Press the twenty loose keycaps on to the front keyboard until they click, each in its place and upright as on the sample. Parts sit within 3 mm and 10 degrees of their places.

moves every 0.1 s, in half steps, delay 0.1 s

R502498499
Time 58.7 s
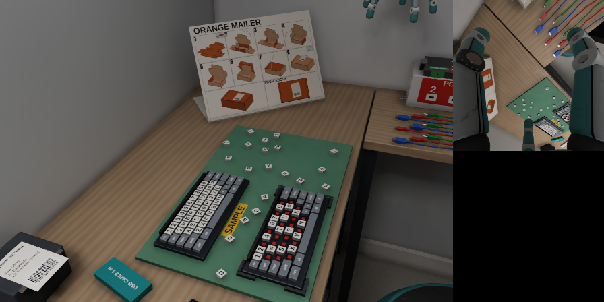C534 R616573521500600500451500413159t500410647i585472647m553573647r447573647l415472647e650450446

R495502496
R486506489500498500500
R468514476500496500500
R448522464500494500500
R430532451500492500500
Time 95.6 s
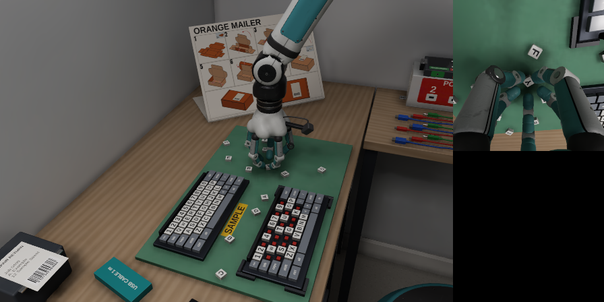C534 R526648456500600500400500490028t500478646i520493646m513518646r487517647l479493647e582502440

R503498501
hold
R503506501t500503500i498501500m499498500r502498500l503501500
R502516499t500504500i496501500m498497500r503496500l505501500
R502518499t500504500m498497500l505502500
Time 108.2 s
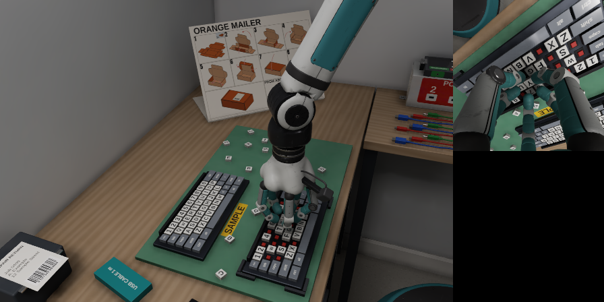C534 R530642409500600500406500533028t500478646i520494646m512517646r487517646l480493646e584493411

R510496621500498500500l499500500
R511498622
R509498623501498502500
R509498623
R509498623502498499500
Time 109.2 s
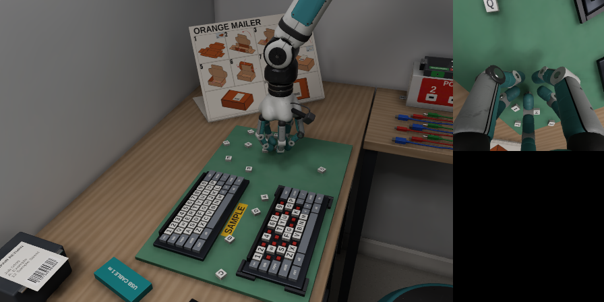C534 R534642472500600499405500530029t500478646i521494646m513518646r487517646l479493646e588496449

R510510612503498501500
R507516593
R507520566
R505518540
R502512517
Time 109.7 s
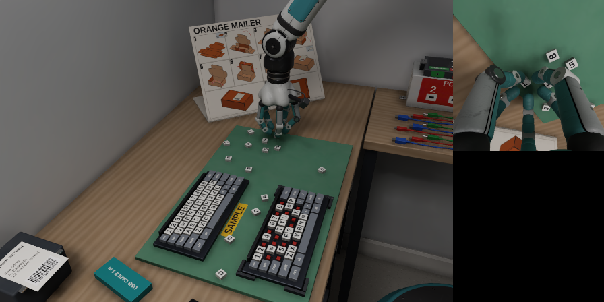C534 R535647494500600500404500530029t500478646i521494646m513518646r487517646l479493646e590504461

R502506504500498500500
hold
hold
hold
R504512498t500503500i498500500m499498500r502498500l503501500
R504522498t500504500i496501500m498497500r503497500l504501500
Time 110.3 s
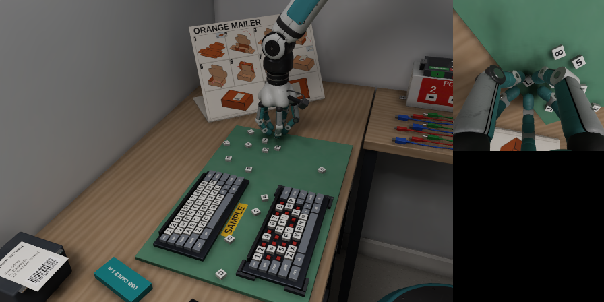C534 R535648494500600500404500529028t500478646i521494646m513518646r487517646l479493646e590506461

R504516498t500504500m498497500r503497500l504501500
Rt500504500i496501500m497496500r503496500l504501500
Rt500504500i496501500l504502500
R502502499t500501499i499500499m499499499r501499499l502501499
Rr500499499l502501499
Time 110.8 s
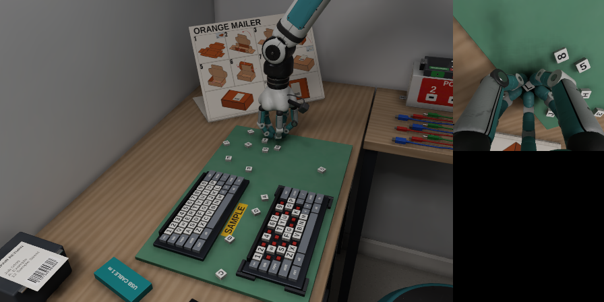C534 R535650494500600500404500529018t500484646i516495646m510514646r491513647l483494647e589508462

hold
hold
Rt500501500i499500500
Rr501500500
R502498499
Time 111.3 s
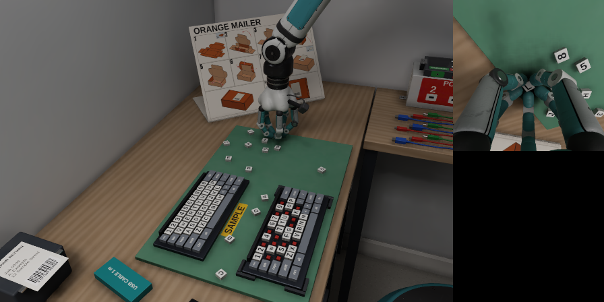C534 R535651494500600500404500529018t500483646i516495646m510514646r490513646l483494646e589508462

R502490499
R502478499
R502464499500498500500
R504460495500494500500
R503466485500482500500
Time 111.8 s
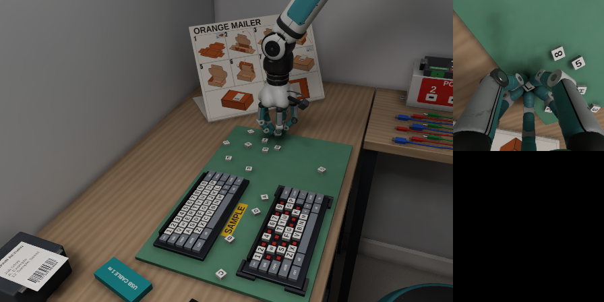C534 R535644494500600500404500527018t500484646i516495646m510514646r491514646l484495646e591503461

R503480471500470500500
R502490456498454501500
R506496445498442501500
R506496441500434500500
R506498436500432500500i500501500
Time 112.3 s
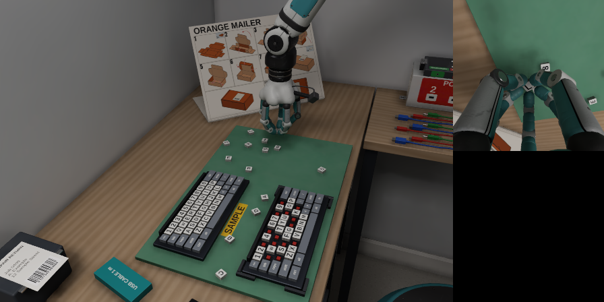C534 R536642481500600500402500482018t500484646i516495646m510514646r491514646l484495646e590497454

R504498437500432500500
R506498436498432501500
R506498436498432501500
R506498436500432500500i499500500
R504498437500432500500
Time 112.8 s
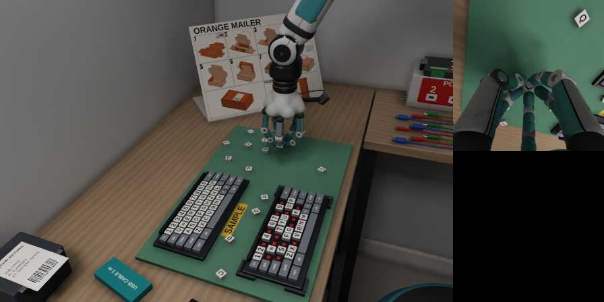C534 R536642466500600500427500431018t500484646i516495646m510514646r491514646l484495646e588493445

R504498437498432501500
R506498438498432501500
R506498438500432500500
R506498438500432500500
R504498437498432501500
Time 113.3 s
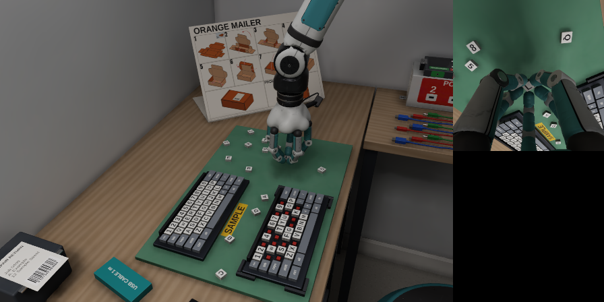C534 R537642448500600500483500401018t500484646i516495646m510514646r491514646l484495646e587491436

R506498436498432501500
R504498437500432500500
R505498439500432500500
R506498438498432501500
R506498436498432501500
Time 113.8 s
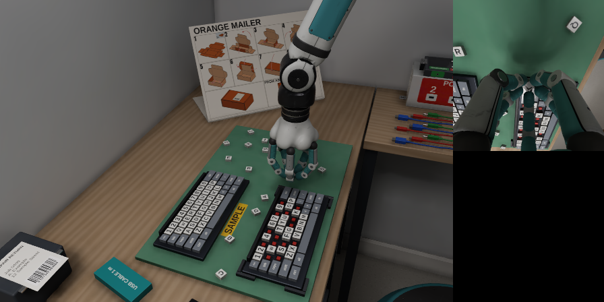C534 R538642430500600500551500414018t500484646i516495646m510514646r491514646l484495646e586489425

R504498437500432500500
R506502441500434500500
R507504447498442501500
R504504460498456501500
R504504473500470500500
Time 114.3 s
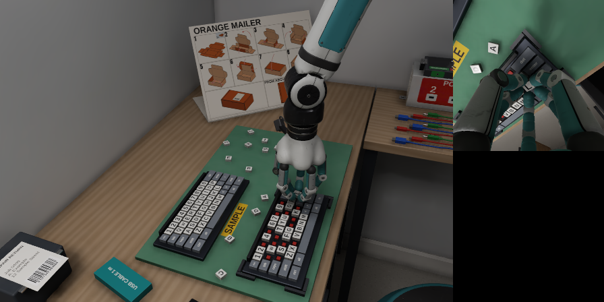C534 R538643415500600500587500451018t500484646i516495646m510514646r491514646l484495646e585490416

R503502487500484500500
R503502496500494500500
hold
hold
hold
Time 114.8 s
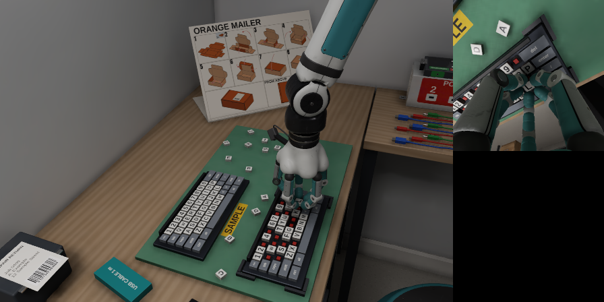C534 R538644413500600500592500461018t500484646i516495646m510514646r491514646l484495646e585490415

R503504501500502500500
R503510501500504500500
R503510501
R503504501
R503500501
hold
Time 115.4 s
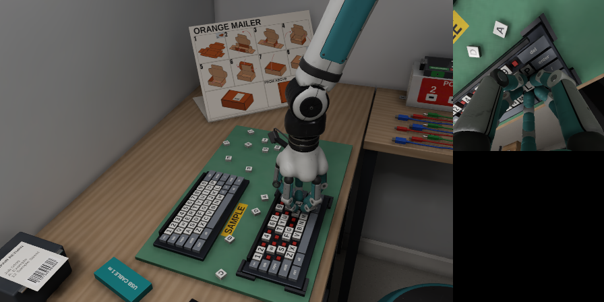C534 R539646413500600500591500460018t500484646i516495646m510514646r491514646l484495646e584492415

hold
Rt500499500i500499500r500499499
Rt500497501i502499500m501501501r498501500l498499500
Rt500495501i504498501m502503501r497503501l495499501
Ri505499501m503503501r497504501l495498501
Rt500496500
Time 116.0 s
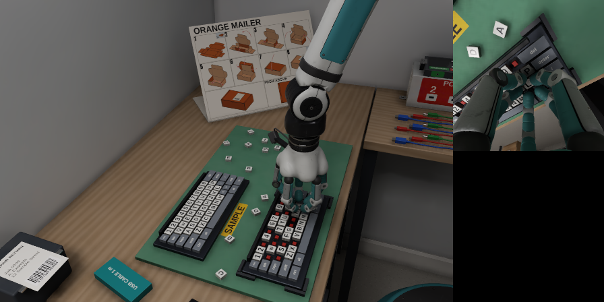C534 R539646413500600500591500460023t500481646i518494646m511516646r489515647l482494646e584492415

R503498501t500497500
R504496503500502500500m500501500
R505492506t500500501l499500500
R513486520500506500500t500501500
R527482544500514500500
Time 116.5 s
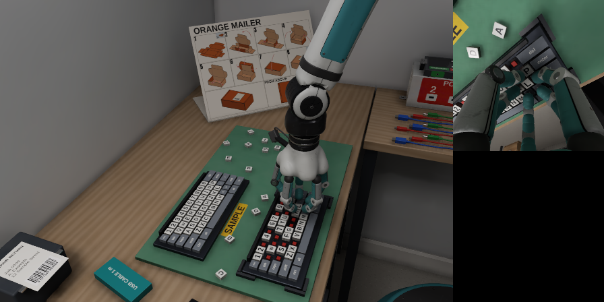C534 R539645414500600500591500458029t500477647i521494647m513518647r487517647l479493647e585490416

R545482574498522501500
R557486599498530501500
R565494613500534500500
R565504613502534499500
R556514595502530499500
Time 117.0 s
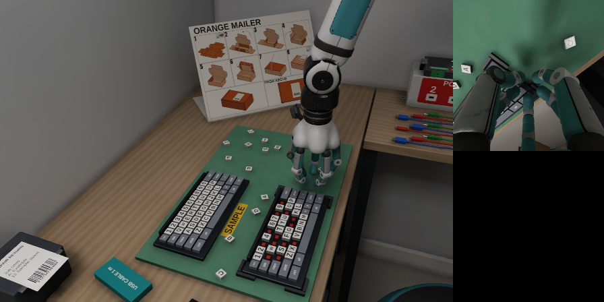C534 R552642437500600499578500437028t500478647i521494647m513518647r487517647l479493647e590485433

R542520568502522499500
R525520541500512500500
R514518518500506500500
R505512504
hold
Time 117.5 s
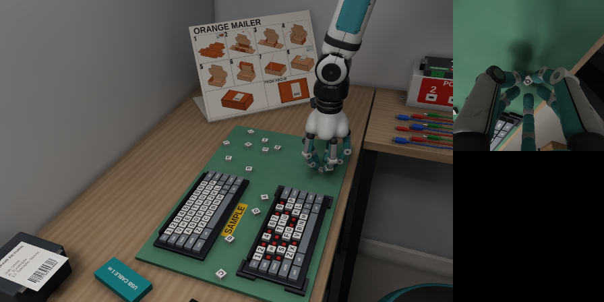C534 R560647450500600499568499426028t500478647i521494647m513518647r487517647l479493647e590488441

hold
hold
R503510501500502500500t500503500i496501500m498497500r502497500l503501500
R502520499500504500500t500505500i494501500m497496500r503495500l505502500
R502516499t500505500i494502500m497496500r503495500
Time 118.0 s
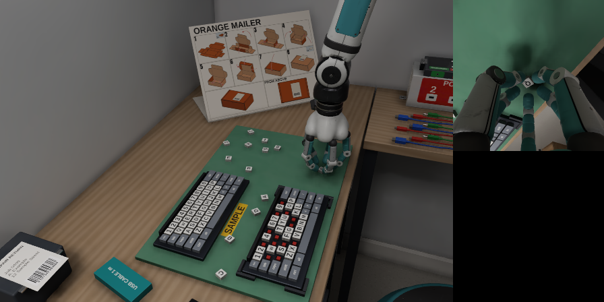C534 R560650450500600499567499425023t500481647i518494647m511516647r489515647l481494647e588490442

Rt500501500i497501499m499498499r502498499l502501499
Rt500501500i497501499m499498499r502498499l502500499
Rl502500499
Rm499499500
hold
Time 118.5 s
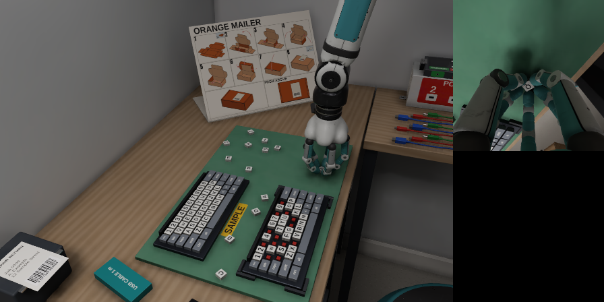C534 R559650450500600500566500425017t500483647i515495647m510513646r491513647l485495646e588491442

hold
hold
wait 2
R502492499
R502480499500500500500
R502466499500502500500t500501499
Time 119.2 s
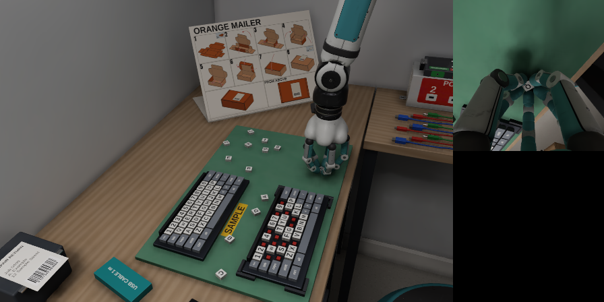C534 R559649450500600500566500425017t500483647i515495647m509513646r491513647l485495646e589489441

R500458496500506500500
R494466485500516500500
R488478472500528500500
R479490459500544500500r500498499
R472496449500556500500
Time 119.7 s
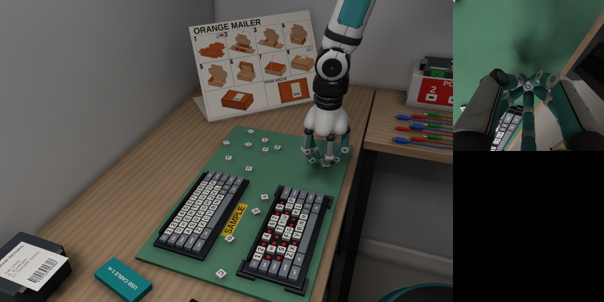C534 R557642446500600500553500415017t500483646i515495647m509513646r491513647l485495646e591484436

R468498442500564500500
R467498440500566500500i499500500r501499500
R467498440500566500500
R467498440498568501500m500499499
R469498440499568503500r501499499l501501500
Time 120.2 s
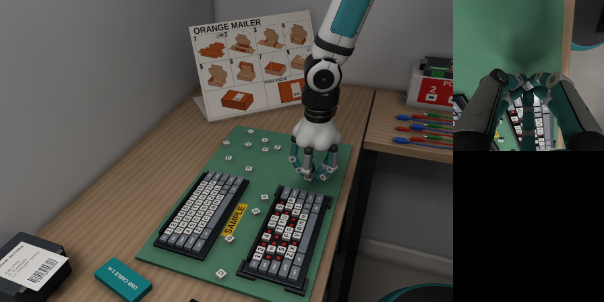C534 R548642430501600500497500400017t500483646i515495647m509513646r491512647l485495646e588486425

R467498440501568502500m500499500
R467498440500566500500
R467498440500566500500
R467498440498568501500
R469498440498568501500i499500499
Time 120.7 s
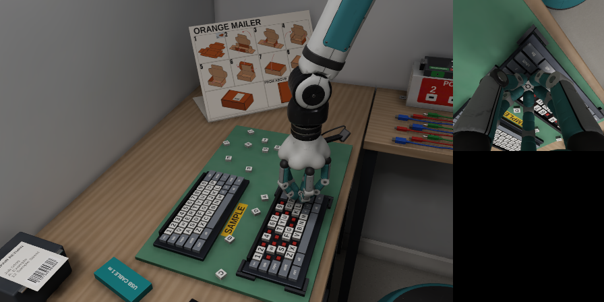C534 R538642413500600500439500421016t500483646i515495647m509513646r491512646l485495646e585489414

R469498440500566500500
R466498439500566500500r500499500
R467498440500568500500
R467498440498568501500
R469498440499568503500i499500500
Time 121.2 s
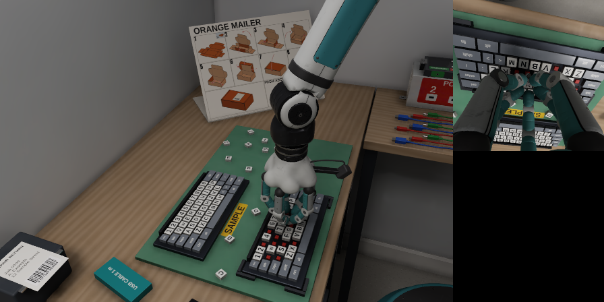C534 R528642395500600500402500479015t500484646i515495646m509512646r491512646l485496646e584494405

R469500440501566502500t500500501r500501500l500500501
R469500444500562500500t500500501m499499500r501499500l501500500
R472502449500558500500t500501500
R480504461498544501500r500499500
R487504475498530501500r499501500
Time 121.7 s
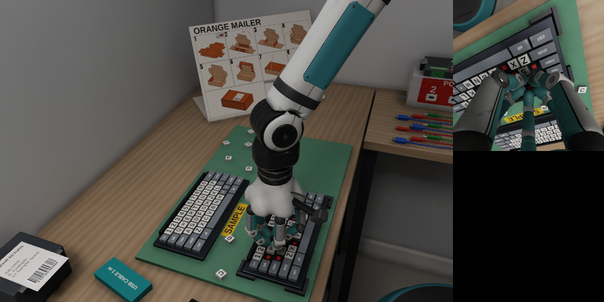C534 R519643380500600500405500532014t500484646i514495646m509512646r492511646l486496646e582501397

R496502488500516500500t500501500m500501500
R500500496
hold
hold
R503482501t500498500i503499500m502502500r499502500l498499500
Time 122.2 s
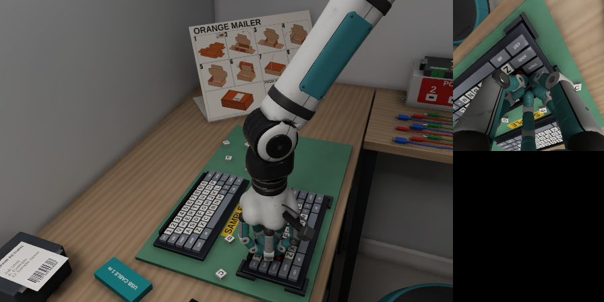C534 R518644379500600500408500539014t500485646i514495646m509512646r491512646l486496646e582503396

R503464505t500494500i506498500m504504500r497505500l494498500
R508450520t500493500i507498500m504505500r496505500l493498500
R518448540
R526458568
R532476589
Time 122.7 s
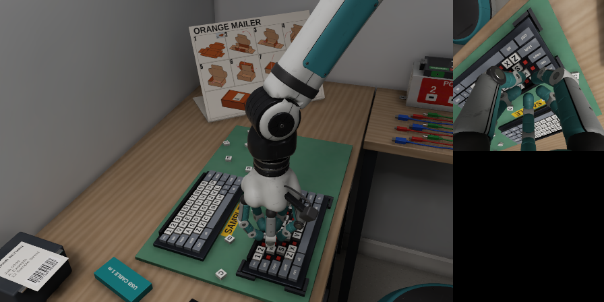C534 R521633387500600500408500538028t500478646i521493646m513517646r487517646l480494646e586492401

R534492593r500501500
R532498585
R526498563
R517496538
R509498518
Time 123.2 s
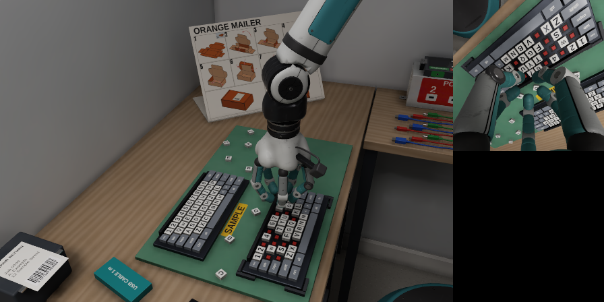C534 R528632406500600500408500538028t500478646i521493646m513518646r487518646l479493646e587486412

hold
hold
hold
Rt500497502i505498502m502503502r498503502l495498502
Rt500481506i520493506m512516506r488516506l482494506
Rt500457506i554482503m526536506r474535506l446482504
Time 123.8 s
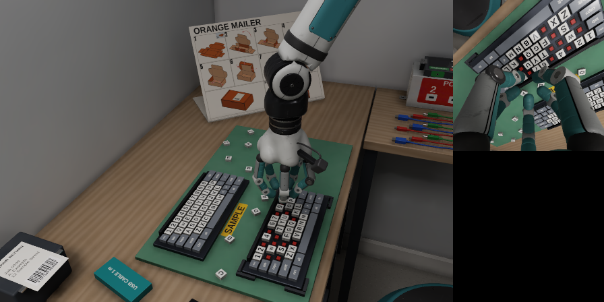C534 R528632407500600500408500538033t500475648i524492647m514519648r486520648l476492647e587486412

Rt500447500i572477491m534547500r466546500l427476491
Rt500453494i561480483m529539494r471539494l438480483
Ri536488483m517523493l463488482
Ri516495490l483494489
Ri511497492l488496491
